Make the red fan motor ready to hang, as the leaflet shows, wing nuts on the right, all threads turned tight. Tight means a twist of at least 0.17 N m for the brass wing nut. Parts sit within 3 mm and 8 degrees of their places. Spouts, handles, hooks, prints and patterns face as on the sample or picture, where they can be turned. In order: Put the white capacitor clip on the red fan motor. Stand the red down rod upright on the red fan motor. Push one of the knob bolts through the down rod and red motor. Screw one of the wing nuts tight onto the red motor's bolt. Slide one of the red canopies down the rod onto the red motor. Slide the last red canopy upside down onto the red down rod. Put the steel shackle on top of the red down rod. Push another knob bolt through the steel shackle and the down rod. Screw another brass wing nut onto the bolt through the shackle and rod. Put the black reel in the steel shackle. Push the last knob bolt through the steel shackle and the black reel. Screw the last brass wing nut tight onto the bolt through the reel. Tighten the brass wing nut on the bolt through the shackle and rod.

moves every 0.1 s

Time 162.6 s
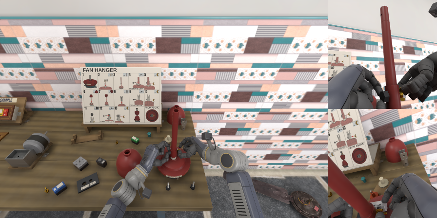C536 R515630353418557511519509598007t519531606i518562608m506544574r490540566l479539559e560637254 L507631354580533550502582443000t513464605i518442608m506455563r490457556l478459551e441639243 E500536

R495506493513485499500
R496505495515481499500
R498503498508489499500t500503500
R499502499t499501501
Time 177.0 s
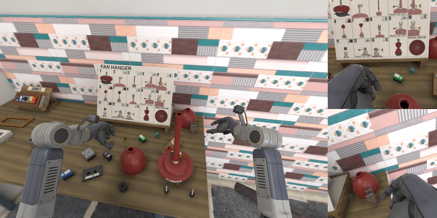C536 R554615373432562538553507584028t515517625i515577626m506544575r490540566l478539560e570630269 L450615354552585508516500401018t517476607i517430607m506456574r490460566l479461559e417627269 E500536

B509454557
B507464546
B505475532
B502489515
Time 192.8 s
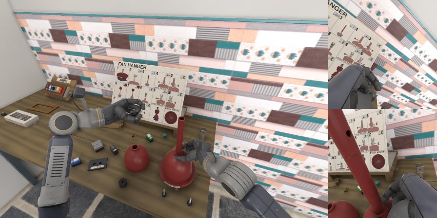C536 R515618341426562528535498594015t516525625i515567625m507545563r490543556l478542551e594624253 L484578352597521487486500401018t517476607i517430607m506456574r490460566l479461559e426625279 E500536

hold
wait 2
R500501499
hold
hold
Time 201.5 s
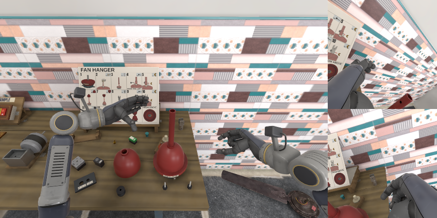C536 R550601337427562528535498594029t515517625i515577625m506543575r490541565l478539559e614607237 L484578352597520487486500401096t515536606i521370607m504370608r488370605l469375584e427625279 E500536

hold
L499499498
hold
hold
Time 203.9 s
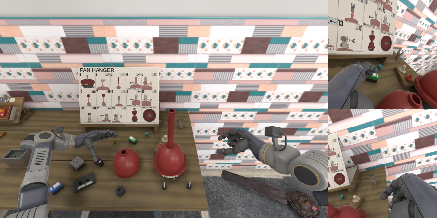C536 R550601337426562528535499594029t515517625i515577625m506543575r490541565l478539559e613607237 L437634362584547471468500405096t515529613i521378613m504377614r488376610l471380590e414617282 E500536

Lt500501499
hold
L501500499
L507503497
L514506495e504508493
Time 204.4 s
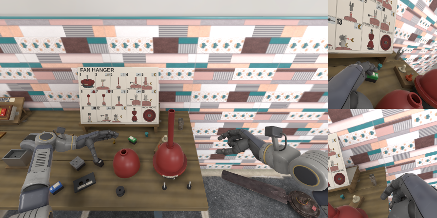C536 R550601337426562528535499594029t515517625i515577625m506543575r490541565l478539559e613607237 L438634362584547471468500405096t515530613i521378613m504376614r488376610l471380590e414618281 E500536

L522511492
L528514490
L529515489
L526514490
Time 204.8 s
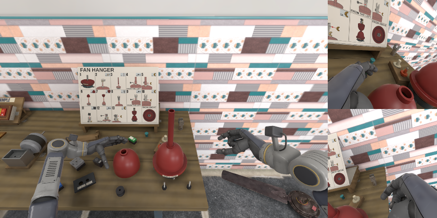C536 R550601337426562528535499594029t515517625i515577625m506543575r490541565l478539559e613607237 L450641358584547471468500405096t515530613i521378613m504376614r488376610l471380590e419624275 E500536

L521511492
L517508494
L512506496
L508504496
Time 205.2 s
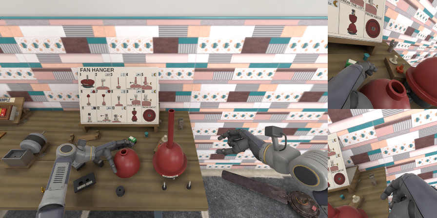C536 R550601337426562528535499594029t515517625i515577625m506543575r490541565l478539559e613607237 L457645355584547472468500405096t515530613i521378613m504376614r488376610l471380590e423628271 E500536

L504502497
hold
hold
Lt500496502i500504503m500504503r499503503l501503503
Lt500495503i500505504m500505504r499504504l501504504
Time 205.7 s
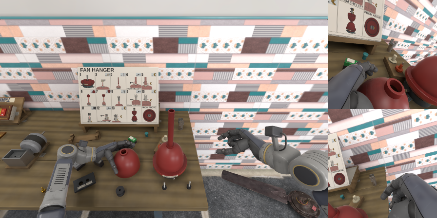C536 R550601337426562528535499594029t515517625i515577625m506543575r490541565l478539559e613607237 L458645355584547471468500405096t515529613i521378614m504377614r488377611l471381590e424628271 E500536

Li500505504r500505504
Li500505504m500505504r500506504l500504504
Li500506504m500505504r500506504l500505504
Lt500499501i500507504m500505503r500506503l500505504
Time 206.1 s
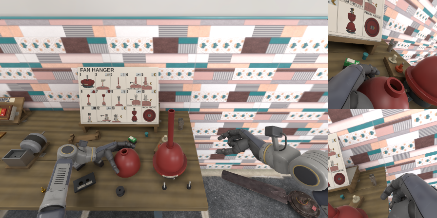C536 R550601337426562528535499594029t515517625i515577625m506543575r490541565l478539559e613607237 L458645355584547471468500405096t515524616i521386620m504384620r487385617l472388596e424628271 E500536

Lt500498502i500508504m500506503r500505503l500505504
Lt500496502i500507503m500506503r500505503l500505504
Lt500495503i500505503m500505503r500504503
Lt500496502i500504502m500504503r500505503l500506504
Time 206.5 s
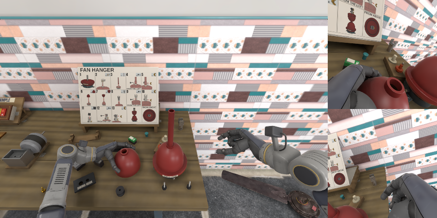C536 R550601337426562528535499594029t515517625i515577625m506543575r490541565l478539559e613607237 L458645355584547471468500405096t515520619i521393624m504391624r487390620l472393601e424628271 E500536

Lt500496502m500505502r500506502l500506504
Lt500495503i500504501m500505501r500506501
Lt500497502i500499500m500506501r500505500l501503502
Lt500499500i500497499m500505500r500499500l501503502
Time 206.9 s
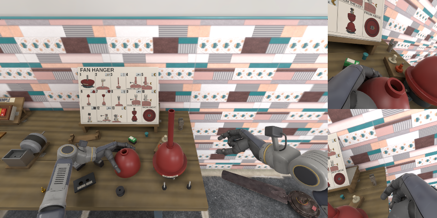C536 R550601337426562528535499594029t515517625i515577625m506543575r490541565l478539559e613607237 L458645355584547472468500405096t515520620i521395624m504395625r487394621l472399604e424628271 E500536

Lt500492502i500505501m500501500r500502501l500504502
Lt500486504i500511503m500503501r500503501
Lt500481505i500514503m500505501r500504501
Lt499483504i500509502m500507501r500505501l500499500
hold
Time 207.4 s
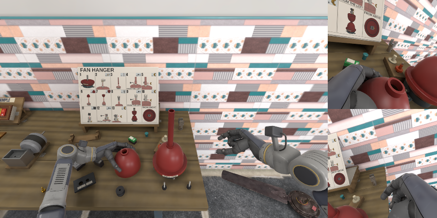C536 R550601337426562528535499594029t515517625i515577625m506543575r490541565l478539559e613607237 L458645355584547472468500405096t516515621i521399625m504395625r487393621l472401605e424629271 E500536

Lt498484503l501501500
Lt497485503l501503501
Lt496485503r501506502
hold
Lt494485503
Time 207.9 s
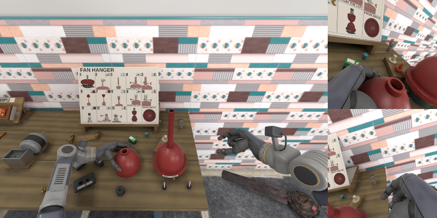C536 R550601337426562528535499594029t515517625i515577625m506543575r490541565l478539559e613607237 L458645355584547472468501405096t518515622i521399625m504395625r488394622l472402605e424629271 E500536

L500496499
L500491499t493485503r501504501
L500483500500501501500
L501476501500502503500t492485503
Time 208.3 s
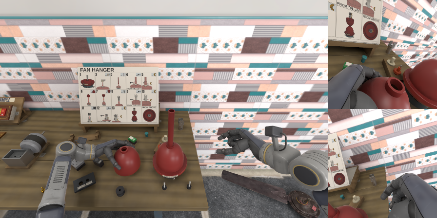C536 R550601337426562528535499594029t515517625i515577625m506543575r490541565l478539559e613607237 L458641355583548471467500406096t517515622i521399625m504395625r488394622l472402605e424628271 E500536

L503472502501504507500
L506472505502508512500
L510472508502512517500
L512473510503514522500e486469534
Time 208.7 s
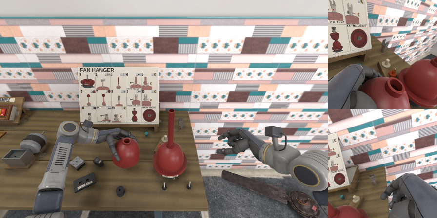C536 R550601337426562528535499594029t515517625i515577625m506543575r490541565l478539559e613607237 L461629358566565462455494411096t516516621i521399625m504395625r488394622l472402605e420622280 E500536

L513473510505515525500t492484503l502501501
L513471510506515525500
L515470510507515525500
L515469509508514526500t495485503m501508501l501501500
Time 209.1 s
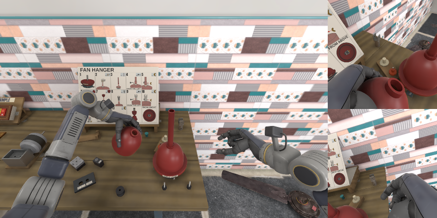C536 R550601337426562528535499594029t515517625i515577625m506543575r490541565l478539559e613607236 L466617362526587459440481422096t513514622i521399625m504394625r488392621l473400604e418605296 E500536

L515468509508514526500r501506502l501497498
L515467509509514525500t496486502
L516467508510514524500
L516466506511514524500t498488502m500510501r501509502l499496498
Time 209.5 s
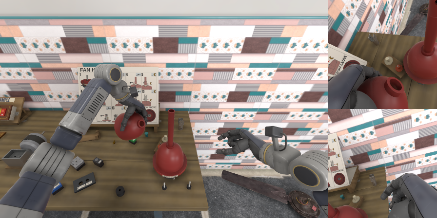C536 R550601337426562528535499594029t515517625i515577625m506543575r490541565l478539559e613607236 L471603367482594471434467432096t513512622i522396624m504392625r488390621l474397603e424586308 E500536

L517466505513513524500
L517466504514513524500e521463513
L516466503514513524500i498512503l499501501e520466509
L516467502515513523500e519471506
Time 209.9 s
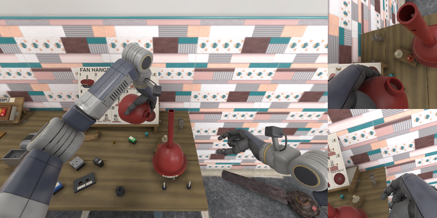C536 R550601337426562528535499594029t515517625i515577625m506543575r490541565l478539559e613607236 L476590370449586494435457437096t514512623i521396624m504392625r488391621l472394601e433570314 E500536

L516469500517513522500e515474504
L515471499518512521500e512479502
L515473497518512520500
L515474496519512520500
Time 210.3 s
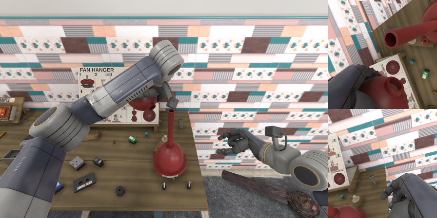C536 R550601337426562528535499594029t515517625i515577625m506543575r490541565l478539559e613607236 L482576371426562527438454437096t515512623i521396624m504392625r487391621l472395602e439561315 E500536

L515476495520512519500t497491501i499513503l500501501
L515477493521513517500
L514479491522513516500
L513481489523512515500
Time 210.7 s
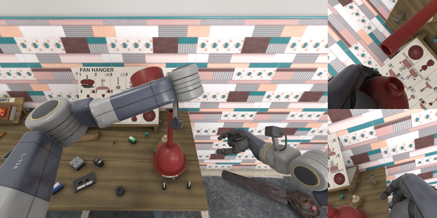C536 R550601337426562528535499594029t515517625i515577625m506543575r490541565l478539559e613607237 L490564369423522559437459433096t516512623i521396625m504393625r487391621l472397603e440556315 E500536

L514484487524512514500
L514487486524513513500e494491498
L514490485525513511500e494492498
L514492484525513509500e495493498
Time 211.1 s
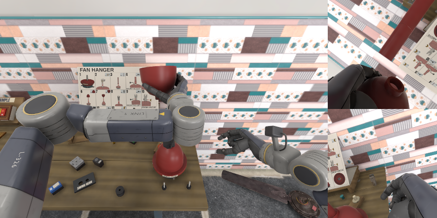C536 R550601337426562528535499594029t515517625i515577625m506543575r490541565l478539559e613607237 L497557364435483574430473433096t516512623i521397625m504393625r487392621l472397603e437552314 E500536

L514495481525514508500t494491501m501511501l500499499
L514498480526514507500
L514501479525514505500
L514504479523513504500r501509502l500497498
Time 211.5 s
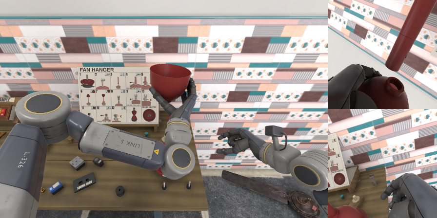C536 R550601337426562528535499594029t515517625i515577625m506543575r490541565l478539559e613607237 L505555355455449573418490443096t515512622i521397625m504393625r487391621l471396602e436551314 E500536

L511506482519510503500
L508508486514508502500
L504508491508505501500e507503501
L501505495504502500500
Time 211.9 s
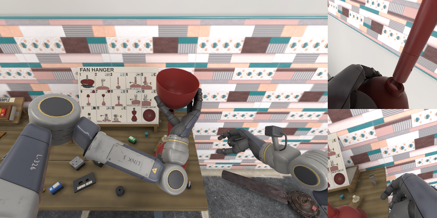C536 R550601337426562528535499594029t515517625i515577625m506543575r490541565l478539559e613607237 L509559350464435567413498451096t515512622i521397625m504393625r487391621l471393600e439554314 E500536

L499502498
hold
hold
Lt497491502
hold
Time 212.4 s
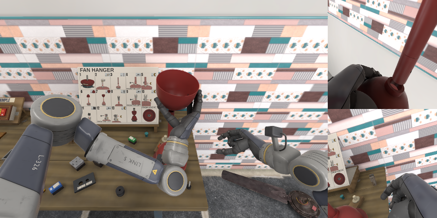C536 R550601337426562528535499594029t515517625i515577625m506543575r490541565l478539559e613607237 L509559350464435566413498451096t515513622i521397625m504393625r487392621l471393600e439554315 E500536

hold
hold
L498499499
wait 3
L499504497499500499500
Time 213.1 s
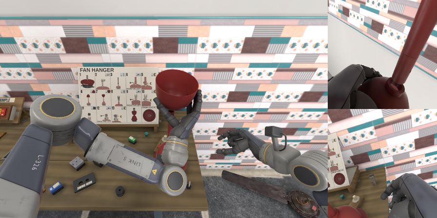C536 R550601337426562528535499594029t515517625i515577625m506543575r490541565l478539559e613607237 L509559350464435566413498451096t515514622i521398625m504394625r487393621l471393600e439554314 E500536

L499508496499500498500
L499508497
L499505499
hold
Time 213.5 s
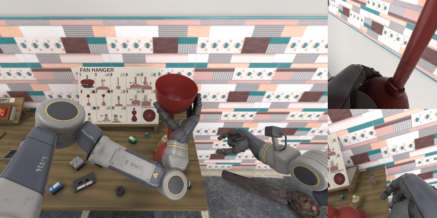C536 R550601337426562528535499594029t515517625i515577625m506543575r490541565l478539559e613607237 L509563349463436567413499451096t515514622i521398625m504394625r487393621l471393600e440557315 E500536

L499500499
L498500500
L498500501499500499500
L497500501497500498500
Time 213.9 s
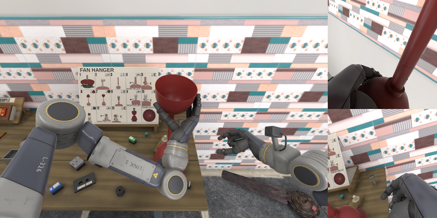C536 R550601337426562528535499594029t515517625i515577625m506543575r490541565l478539559e613607237 L508563350462437568413500451096t515514622i521398625m504394625r487393621l471393600e440557315 E500536

L497499501494500497500
L497499501492500496500
L497500502491500495500
L498500501492500495500
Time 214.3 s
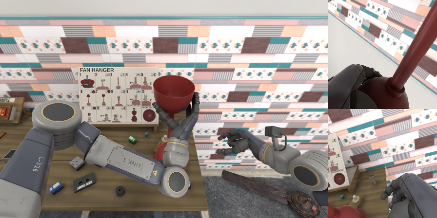C536 R550601337426562528535499594029t515517625i515577625m506543575r490541565l478539559e613607237 L507564351459447574413499451096t515514622i521398625m504394625r487393621l471393600e438558315 E500536

L498500500494500496500
L499500500496500497500
L499500499
hold
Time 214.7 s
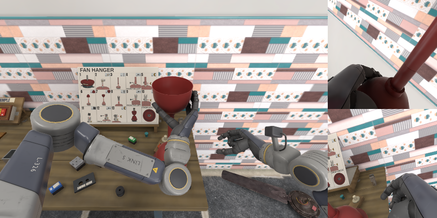C536 R550601337426562528535499594029t515517625i515577625m506543575r490541565l478539559e613607237 L507565352457454577413499451096t515514622i521398625m504394625r487393621l471393600e437559315 E500536

hold
hold
hold
hold
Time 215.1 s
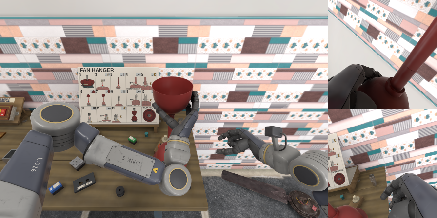C536 R550601337426562528535499594029t515517625i515577625m506543575r490541565l478539559e613607237 L507565352457454577413499451096t515514622i521398625m504394625r487393621l471393600e437559315 E500536

hold
L499501499
L499505499
L499513499e502504501
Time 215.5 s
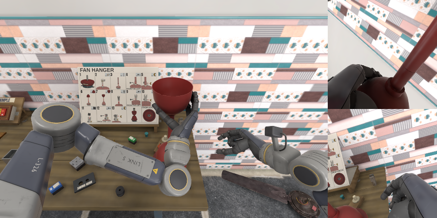C536 R550601337426562528535499594029t515517625i515577625m506543575r490541565l478539559e613607237 L507566352457454577413499451096t515514622i521398625m504394625r487393621l471393600e437560315 E500536

L498521499e504509501
L498527499e506515501
L499531499
L499532499
